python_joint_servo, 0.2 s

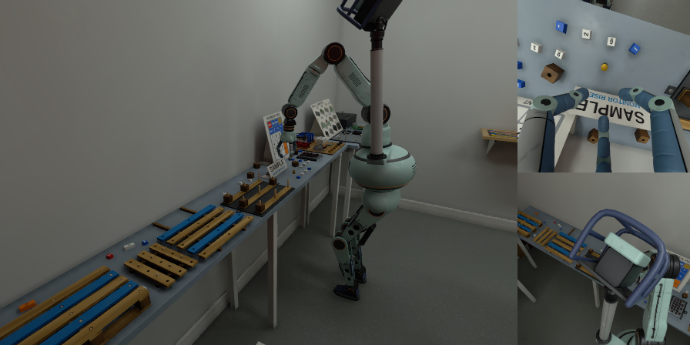R joints -30 27 116 -13 31 -35, 376 209 903, 4 -4 -100, 26 97 -3, 50, tips 0 -33 146, 29 17 146, -29 17 147. Torso joints 291. Base. Camera -328 1642 1433, 49 -79 -37, -85 -53 -2
arm.servo_j([-0.520, 0.473, 2.027, -0.220, 0.536, -0.603])
arm.gripper.move(0.050)
arm.move_thumb(0.000, -0.033, 0.146)
arm.move_index(0.029, 0.017, 0.146)
arm.move_middle(-0.029, 0.017, 0.147)
torso.move(0.291)
base.move(0.000, 0.000, 0.000)

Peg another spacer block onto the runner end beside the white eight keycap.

arm.servo_j([-0.400, 0.440, 2.087, -0.170, 0.498, -0.711])
arm.move_thumb(0.000, -0.034, 0.146)
arm.move_middle(-0.029, 0.016, 0.146)
